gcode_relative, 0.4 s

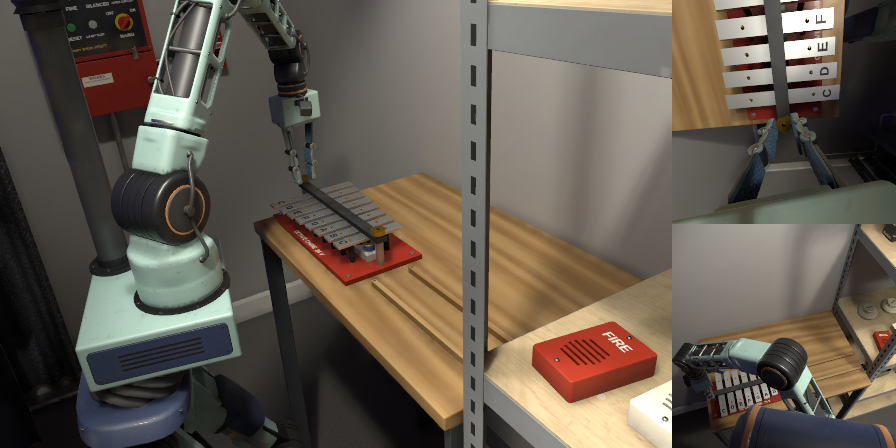R 314 420 100, 0 0 -100, -93 -38 0, 24. Base. Camera 109 -840 577, 19 88 -44, 96 -25 -10

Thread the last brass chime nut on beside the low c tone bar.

G91 G1 X-0.4 Y-0.3 Z-1.2 A0.2 B0.1 C-42.5 S14.5
